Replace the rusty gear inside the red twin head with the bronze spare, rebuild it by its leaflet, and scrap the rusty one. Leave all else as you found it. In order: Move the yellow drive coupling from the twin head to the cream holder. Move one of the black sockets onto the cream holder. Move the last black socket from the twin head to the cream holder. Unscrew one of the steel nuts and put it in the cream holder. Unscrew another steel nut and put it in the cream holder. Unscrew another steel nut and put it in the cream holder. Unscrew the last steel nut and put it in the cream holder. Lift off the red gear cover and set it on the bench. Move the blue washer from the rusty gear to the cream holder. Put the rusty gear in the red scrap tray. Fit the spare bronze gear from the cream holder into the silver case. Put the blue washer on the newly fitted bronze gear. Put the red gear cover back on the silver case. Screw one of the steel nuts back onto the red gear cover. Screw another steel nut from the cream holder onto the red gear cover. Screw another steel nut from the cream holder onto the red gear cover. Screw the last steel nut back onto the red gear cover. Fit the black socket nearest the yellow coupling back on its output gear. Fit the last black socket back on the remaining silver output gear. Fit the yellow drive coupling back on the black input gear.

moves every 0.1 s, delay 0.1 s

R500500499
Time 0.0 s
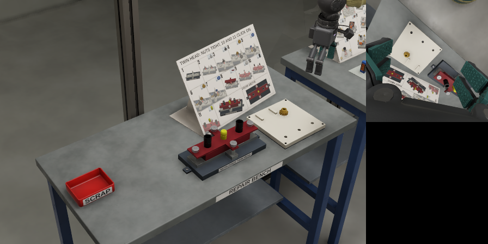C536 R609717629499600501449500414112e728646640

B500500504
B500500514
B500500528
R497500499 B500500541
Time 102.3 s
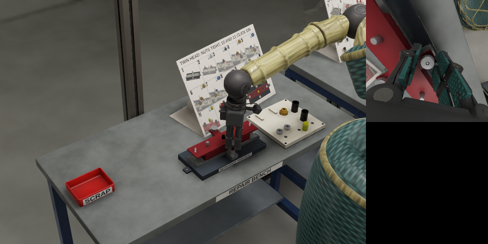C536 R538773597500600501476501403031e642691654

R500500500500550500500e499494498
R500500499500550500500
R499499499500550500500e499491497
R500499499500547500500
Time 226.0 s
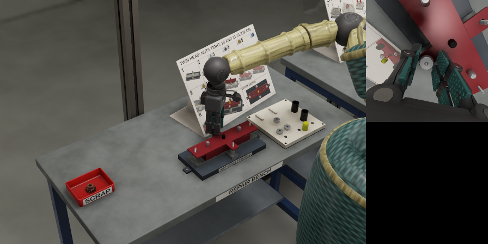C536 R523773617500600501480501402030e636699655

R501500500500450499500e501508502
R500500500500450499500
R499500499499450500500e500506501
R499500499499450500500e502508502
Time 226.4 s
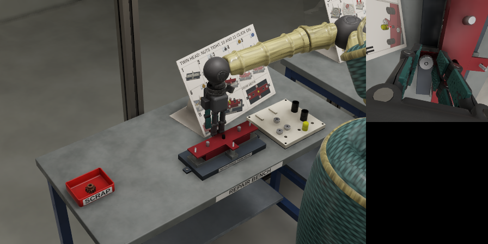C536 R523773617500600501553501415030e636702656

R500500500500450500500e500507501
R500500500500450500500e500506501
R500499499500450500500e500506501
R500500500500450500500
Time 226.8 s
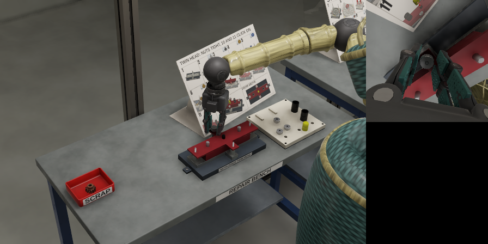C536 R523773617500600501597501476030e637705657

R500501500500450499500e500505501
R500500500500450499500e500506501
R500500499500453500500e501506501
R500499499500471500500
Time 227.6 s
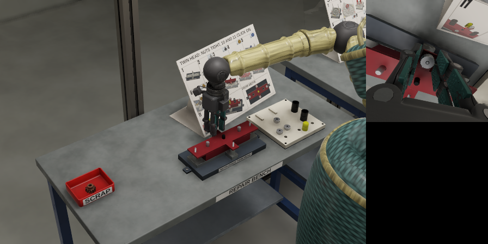C536 R523773617500600501572499570030e637708657

hold
hold
hold
R500499499500512500500
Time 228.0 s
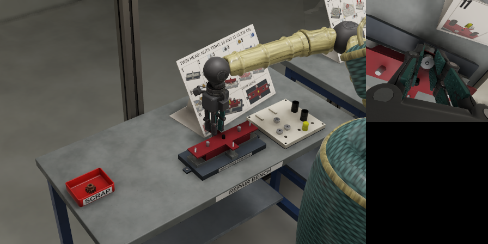C536 R523773617500600501571500570020e637708657

R500499499500532500500e501498500
R500499499501545500500
R500499499501549500500e499494499
R500499499501550500500e501497500
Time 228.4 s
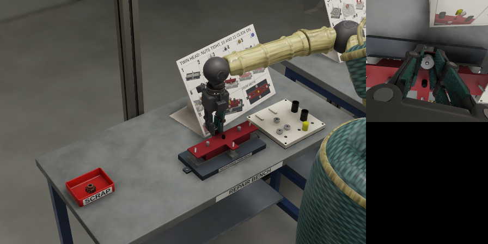C536 R523773617500600501593500536020e637706657

R500499499501550501500
R501499499501550501500e501494499
R501499499501550500500
R501499499500550500500e500495499
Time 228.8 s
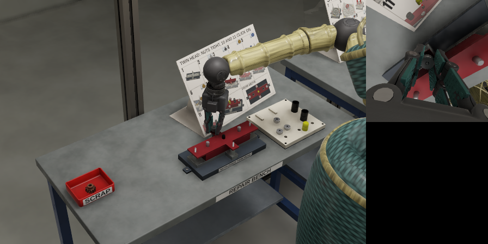C536 R523773617500600501592501462020e637704657

R501499499500550500500e500496499
R501499499501550500500e500495499
R501499499501551500500
R501499499501550500500e500493499
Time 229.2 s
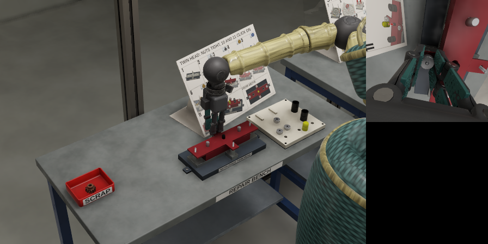C536 R523773617500600501540501409020e636702656

R501499499501550500500
R501499498500550500500e501494499
R501499498501550500500
R501498498501550500500e499492498
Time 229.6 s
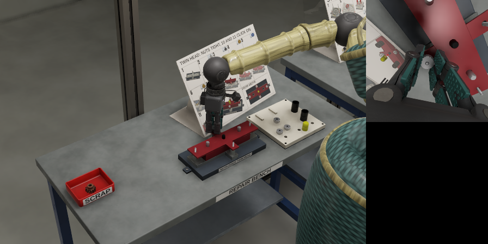C536 R523773618500600501466501406020e636699656

R500498498500550500500e500495499
R500498498500550500500
R500498498500550500500e499492498
R500498498500550500500
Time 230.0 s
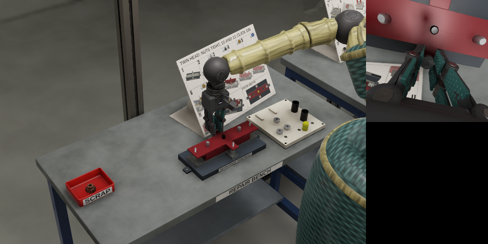C536 R523773618500600501411500455020e636695655

R500498498501550500500e499492498
R500498498501550500500
R500498498500550501500e501492498
R500498498500542501500
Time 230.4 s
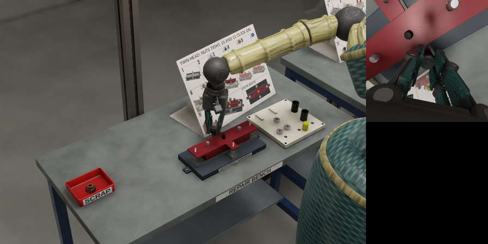C536 R523774618500600501404500529020e635692654

R500498498500523500500
hold
hold
R500498498500500500518
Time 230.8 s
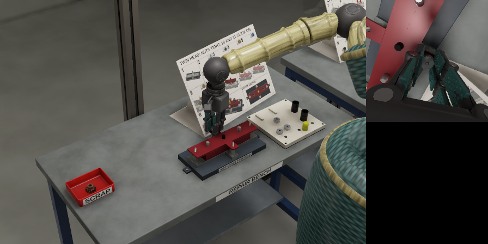C536 R523774618500600501423499564020e635690653

hold
hold
hold
R500499501
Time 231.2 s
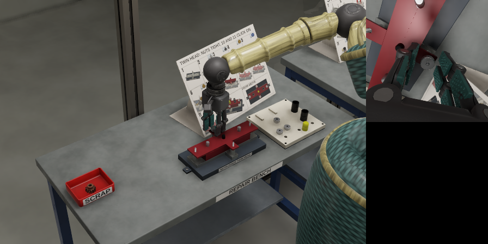C536 R523773617500600501423499564038e635689653

R500493501e502500500
R501484500500499500500e503497499
R506481502500490500500e510496500
R514483506500479500500e518498501
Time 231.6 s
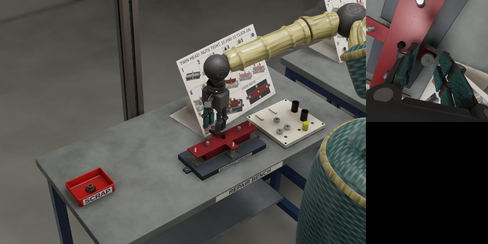C536 R523770617500600501423499564038e636689653

R524489511500467500500e528504503
R532494516500458500500e538511505
R536497518500454499500e540513504
R536499519500454499500e542515503
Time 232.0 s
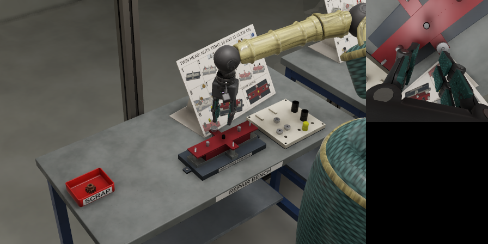C536 R533765622499600501403499522038e649690654

R536500517500454499500e541515501
R536500517500454499500e540513499
R535500517500455499500e540513498
R536500518500456499500e540513496
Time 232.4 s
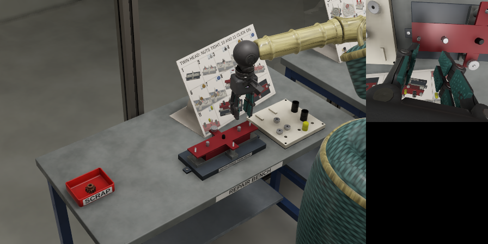C536 R549764630499600501411500454038e667697654

R535500517500456499500e539513495
R534499517500456499500e537514494
R534500517500456499500
R534502516500456499500
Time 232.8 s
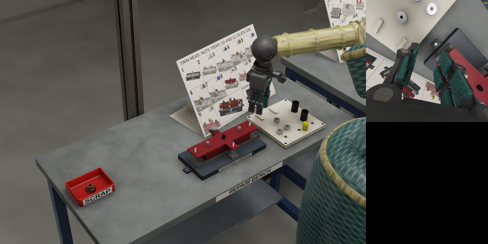C536 R564764638499600501459501409038e685703652

R531506515500455499500
R528511514500455499500e529517492
R523516512500458499500
R516522508500465500500
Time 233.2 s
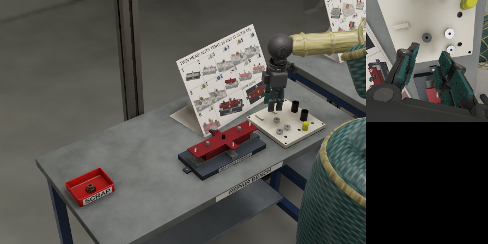C536 R578767645499600501526501403038e699709648

R509520503500474500500
R503511500500487500500
hold
hold
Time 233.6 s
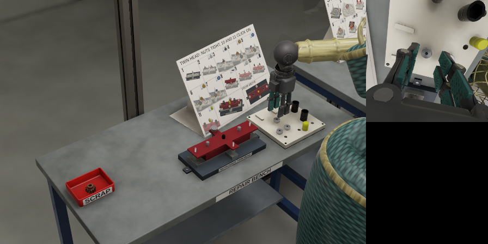C536 R583775647499600500561501420038e704713646

R499517500
R499532500
R499528500
R499515499501500500500
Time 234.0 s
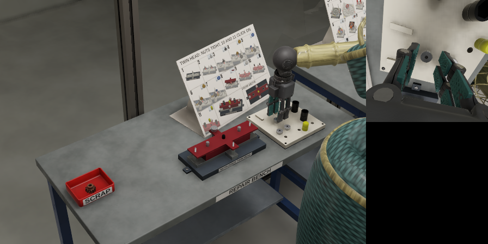C536 R583782647500600500560501420038e704714647

R500505499e500505500
hold
hold
hold
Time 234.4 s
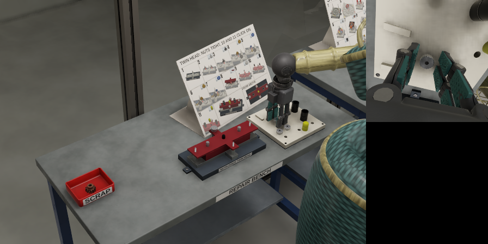C536 R583786647500600501561501420038e703716647

R500500499500500500462
hold
hold
hold
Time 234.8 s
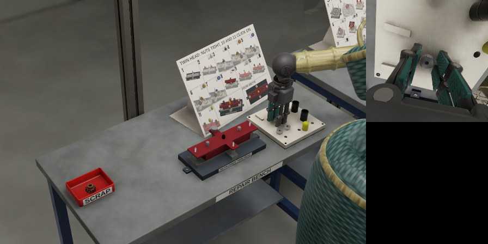C536 R583786647499600501561501420021e703716647

R499498499
R499489499
R499478499500498500500
R497467497500489500500
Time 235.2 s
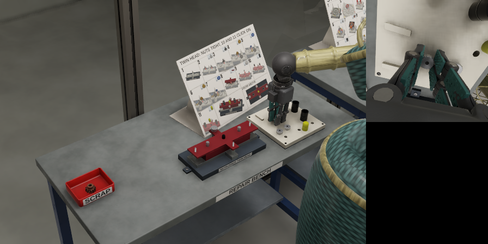C536 R583784647499600501561501420020e703715647

R494461493500478499500
R487464485500465499500e485489505
R479472477499454499500e479488508
R474484470499450499500e471488510
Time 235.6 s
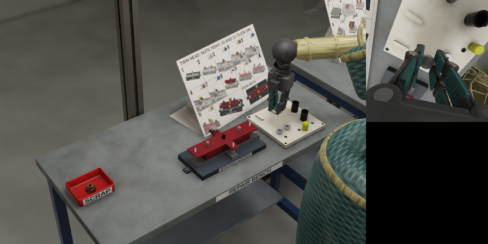C536 R580769644499600502583501444020e701711647

R470492466500450500500e467491511
R468497463500449500500e462491511
R467499462499449500500e459490510
R467500463499449500500e457493509
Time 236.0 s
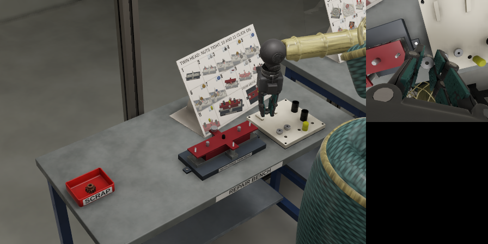C536 R568764630500600502598500517020e686705652

R467500463499449500500e454495508
R467500462499449500500e454496507
R467499462499449500500e452496505
R468501463499449500500e452497503
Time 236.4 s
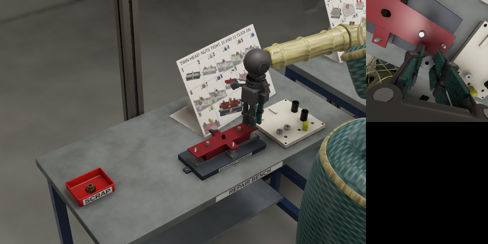C536 R553764613500600501558499582020e666702656

R469503465499451500500e454499502
R476506472500460501500e464504501
R484509480500471501500
R492510490499485501500
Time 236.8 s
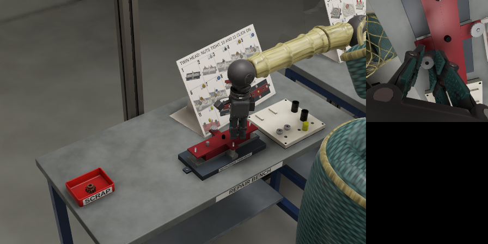C536 R540766599500600501491499600020e646702657

R498511498
R500513500500500500500
R500513500
R500508499
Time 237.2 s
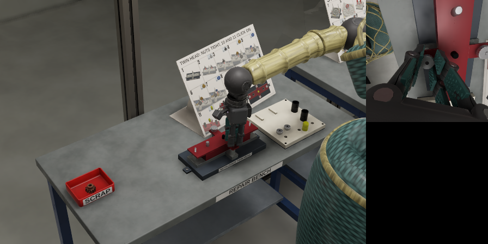C536 R538771596500600501477499597020e643704657

R500503499
hold
hold
R500502499500521500500e499502500
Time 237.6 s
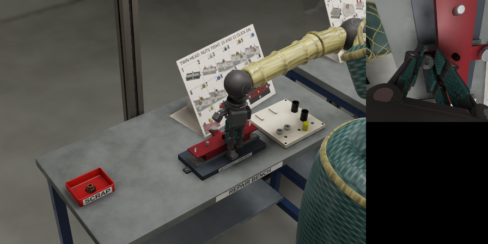C536 R538773597500600501478499597020e642705657

R500502499500542500500
R500502499500550500500e500498500
R500502499500551500500
R500502499500551501500e501495499
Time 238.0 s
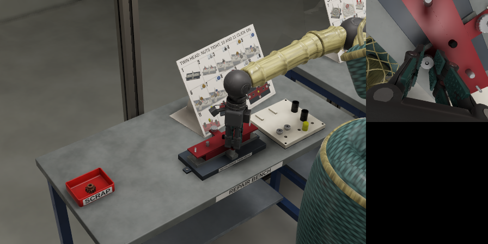C536 R538773597500600501536499593020e642704657

R500502499501551501500e500496499
R500502499500551500500
R500501499500551500500e499496499
R500501499500551500500
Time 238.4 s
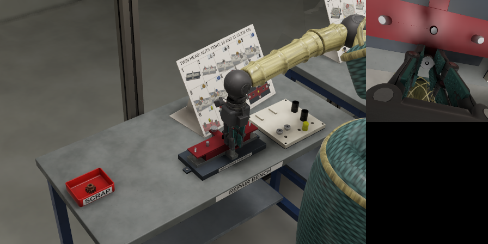C536 R538773597500600501590500543020e642701656

R500501499500551501500e499494498
R500501499501551500500e499495499
R500501499500550500500
R500501499500550501500e500493498
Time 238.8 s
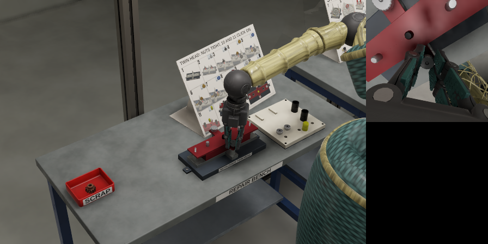C536 R538773597500600501595500469020e642699656

R500501499501551500500e499494499
R500501499500550500500
R500501499500550501500e500494498
R500501499501550501500e500495499
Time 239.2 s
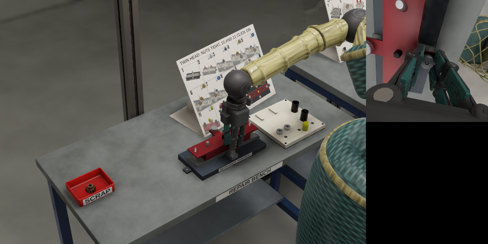C536 R538773597500600501547501412020e642695655

R500501499500550501500
R500501499500551500500e499493498
R500501498500551500500
R500501498500550501500e500493498
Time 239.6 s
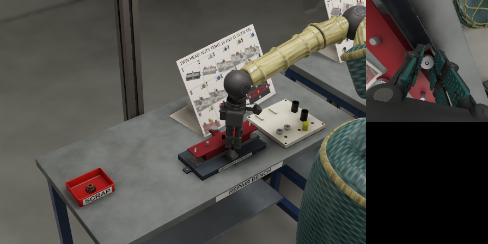C536 R538773597500600501473501404020e642692654

R500501498500550500500e499494498
R500500498500550500500e499493498
R500500498500550500500e500492498
R500500498500550500500e498491497
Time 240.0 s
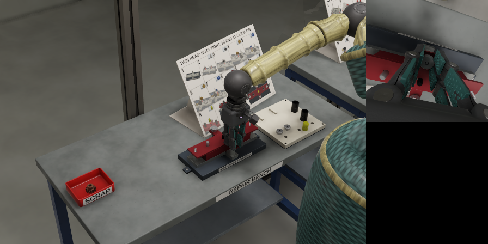C536 R538773597500600501414500449020e642689653

R500500498500550501500e500491497
R500500498500550501500e499490496
R500500498500550500500e499491497
R500500498500541500500
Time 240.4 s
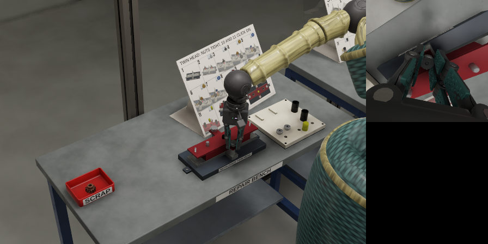C536 R538773597500600501403500522020e641685652

R500500498500521500500
hold
hold
R500500498500500500510
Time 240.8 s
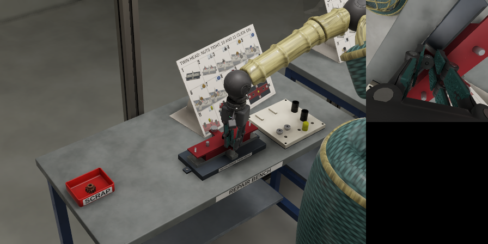C536 R538773597500600501413500549020e641682651

hold
hold
hold
R500500501500497500500
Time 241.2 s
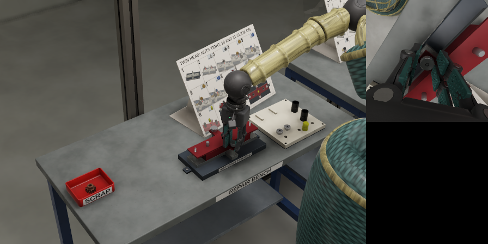C536 R538773596500600501413499549030e641682651

R500500500500481500500e502507503
R500500500500461500500
R500500500500452500500e502511504
R500499500500450500500
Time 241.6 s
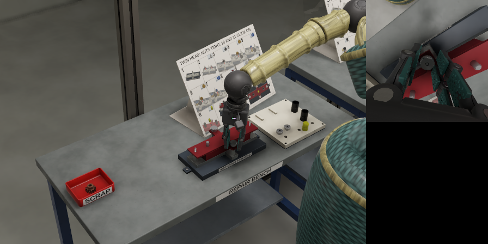C536 R539773597500600501401499511030e641684652

R500500500500450499500e501511504
R499500499500450499500
R499501499500450500500e500510503
R499500499500450500500
